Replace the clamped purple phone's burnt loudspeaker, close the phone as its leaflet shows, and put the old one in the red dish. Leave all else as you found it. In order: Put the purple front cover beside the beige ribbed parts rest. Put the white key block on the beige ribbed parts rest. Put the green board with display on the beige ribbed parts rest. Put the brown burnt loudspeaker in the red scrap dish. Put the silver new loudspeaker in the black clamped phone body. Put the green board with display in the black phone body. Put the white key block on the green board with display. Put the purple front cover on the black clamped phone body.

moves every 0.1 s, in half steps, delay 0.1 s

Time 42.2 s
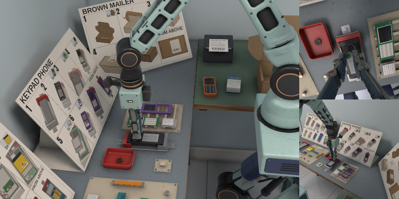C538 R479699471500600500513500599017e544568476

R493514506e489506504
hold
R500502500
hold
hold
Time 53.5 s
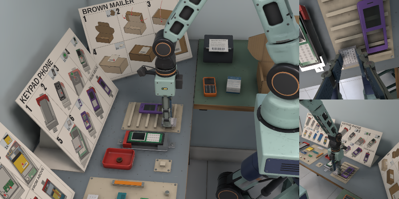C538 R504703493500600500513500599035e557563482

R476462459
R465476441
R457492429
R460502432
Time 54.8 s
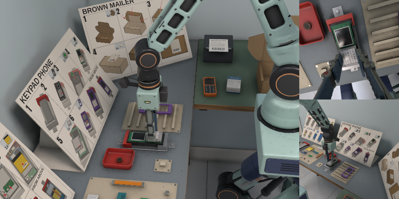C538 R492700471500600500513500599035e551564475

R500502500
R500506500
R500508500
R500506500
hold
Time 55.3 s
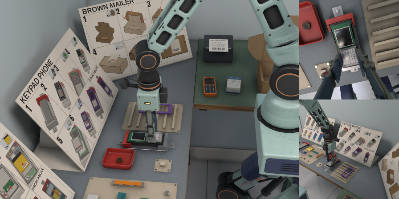C538 R492701471500600500513500599035e550565475

R500502500502500501510
R500502500502500501505
R500500500
hold
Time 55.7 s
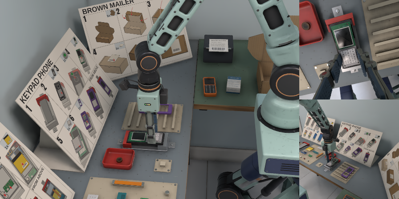C538 R492701470500600501513499599040e550565475

hold
hold
R500490500
R500480504
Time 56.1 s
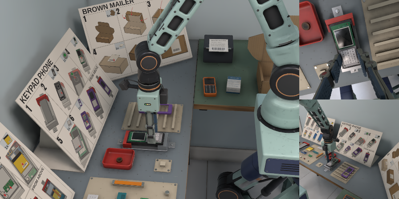C538 R492701471500600501513499599040e550564474

R502482525
R503492547498500499522
R506498572
R506500587
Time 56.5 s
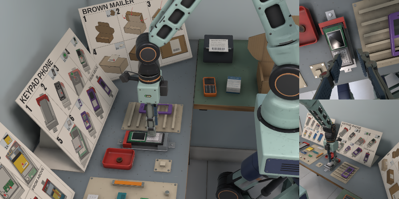C538 R492698480500600500513500599049e553564478

R506500596
R506500596
R506500587
R507500575
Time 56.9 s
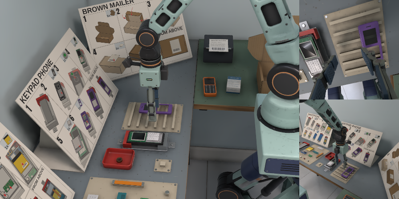C538 R493698498500600500513501599062e553565483

R505506563
R505512550
R502518531
R502520516
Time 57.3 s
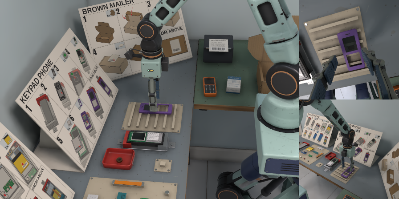C538 R494700511500600500513500599062e553567489

R499512506e495506511
R499506502e499504508
hold
hold
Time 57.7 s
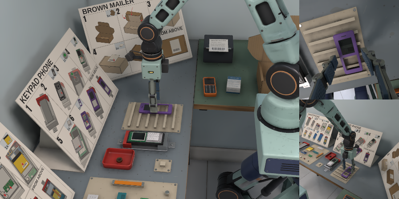C538 R494702512500600500513500599062e551568492

hold
hold
R500510500
R500518500500498500500
R500518500
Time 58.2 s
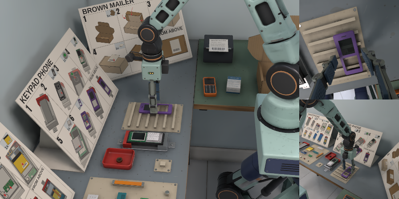C538 R494704512500600500513500599062e550569493

R500512500
hold
hold
R500500500500500500476
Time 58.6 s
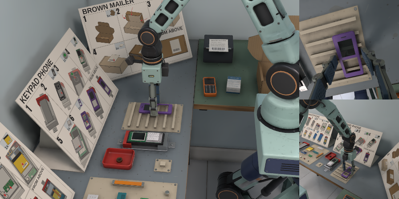C538 R494706512500600500512500599062e549570493

hold
hold
hold
hold
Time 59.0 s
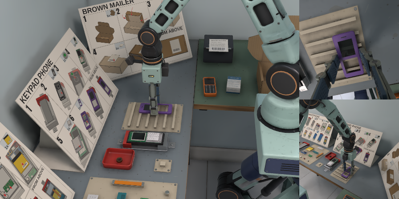C538 R494706512500600500512500599051e549570493

hold
hold
hold
R501486498
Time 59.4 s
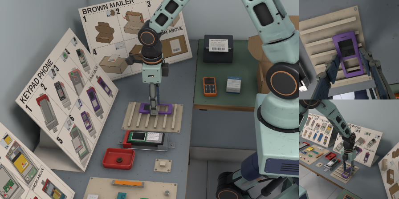C538 R494706512500600500512500599051e549570493

R500472496
R496464483
R492464464
R486476437
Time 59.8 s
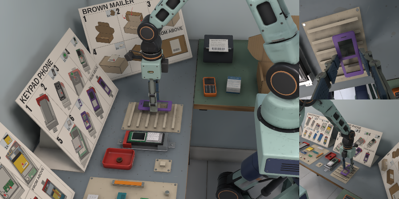C538 R493700510500600500512500599051e552568491

R482490416
R480498406
R479500408500500500500
R482500416
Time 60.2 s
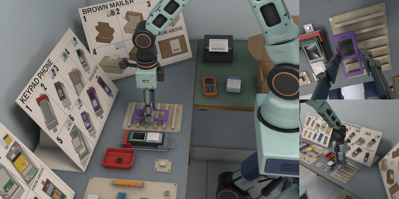C538 R489698489500600501512499599051e551565481

R482500425
R487502440
R488504451
R492506464
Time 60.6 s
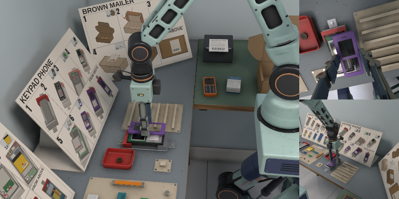C538 R487698476500600501512499599051e549565477

R494508473
R497506488
R499504497
hold
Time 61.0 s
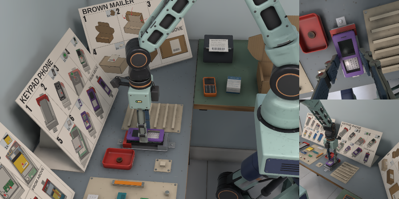C538 R486699471500600500512500599051e547566475

hold
hold
R500504500
R500508500500502500500
R500510500
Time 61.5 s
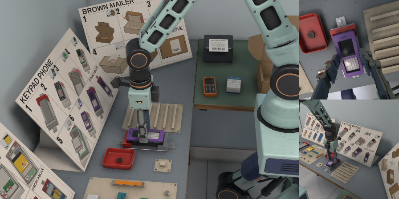C538 R486700471500600500513500599051e547566475

R500508500
R500506500
R500504500
hold
hold
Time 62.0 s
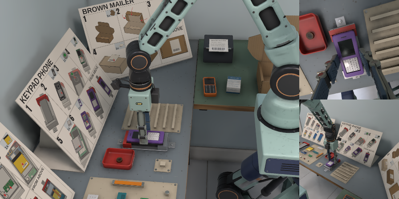C538 R486701471500600500513500599051e546567476

R500508500
R500514500
R500518500
R500522500
R500514500
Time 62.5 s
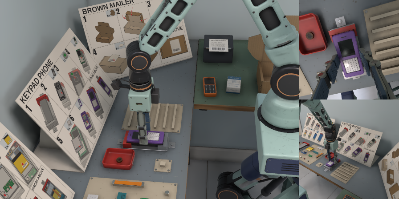C538 R486702471500600500513500599051e545567476

R500506500
R500502500
R500498500
hold
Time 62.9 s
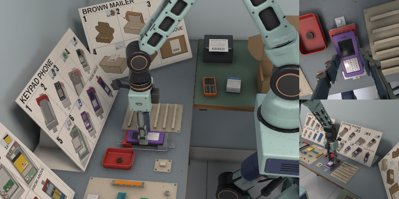C538 R485702471500600500513500599051e546567476

hold
R500498500500500500510
R500498500500500500507
hold
hold
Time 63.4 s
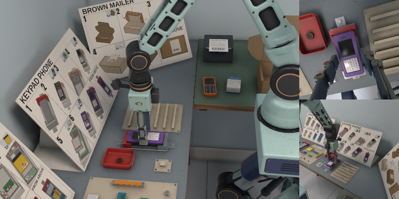C538 R486701471500600500513500599058e546567476

R500492500500500500512
R501478498
R503456499
R507436499
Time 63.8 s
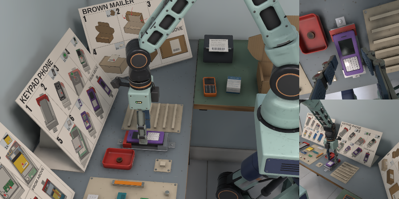C538 R486698471500600500513500599070e549565475

R514424497
R521422496
R524430495
R526446496
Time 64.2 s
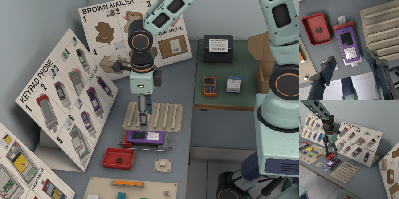C538 R488683471499600500513500599070e559560472

R523458497
R521468496
R514480497
hold
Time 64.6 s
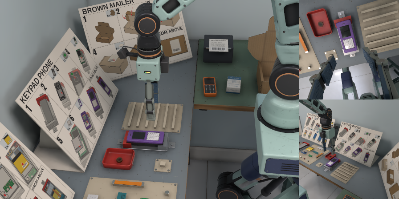C538 R494673470499600500513500599070e569557468

hold
hold
hold
hold
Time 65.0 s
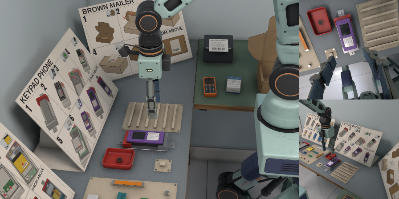C538 R494672470500600500513500599070e570557467

hold
hold
hold
hold
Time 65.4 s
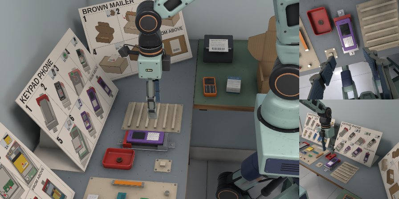C538 R494672470500600500513500599070e570557468

hold
hold
hold
hold
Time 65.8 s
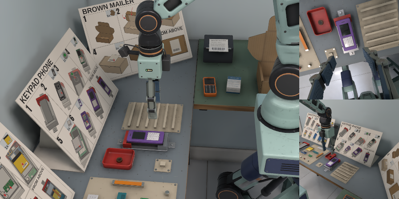C538 R494672470500600500513500599070e570557468

done
